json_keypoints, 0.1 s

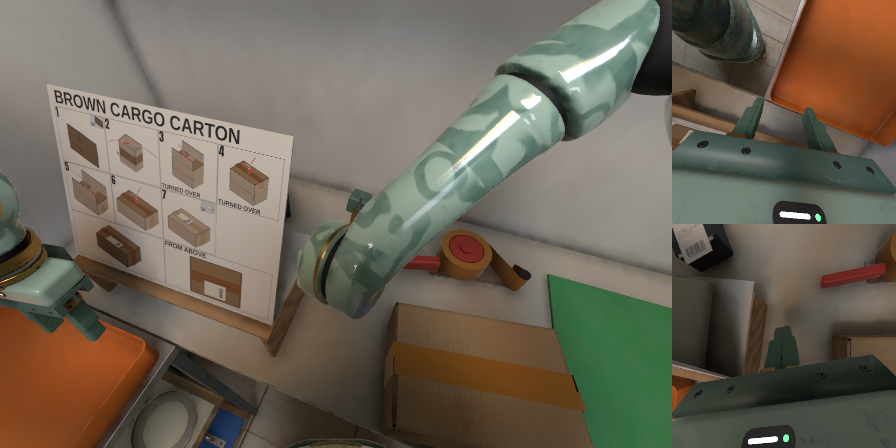R 375 -3 173, 50 3 -87, 0 -100 -3, 0. L 277 361 191, -16 4 -99, 17 98 1, 55. Base. Head 0 50. Camera 128 3 589, 64 0 -77, 0 -100 0
{"right": {"points": [315.2, -6.5, 277.3, 374.9, 6.8, 173.6, 374.9, -13.2, 173.0]}, "left": {"points": [296.9, 356.1, 309.8, 283.8, 397.5, 191.8, 270.7, 323.7, 191.2]}, "base": [0.0, 0.0, 0.000], "head": [-0.001, 0.879]}

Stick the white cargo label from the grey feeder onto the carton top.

{"right": {"points": [372.4, -46.3, 287.5, 430.0, -5.7, 188.0, 429.2, -47.8, 179.7]}, "left": {"points": [297.6, 354.3, 310.1, 284.4, 395.9, 192.2, 271.4, 322.2, 191.4]}, "base": [-0.1, 0.0, 0.000]}
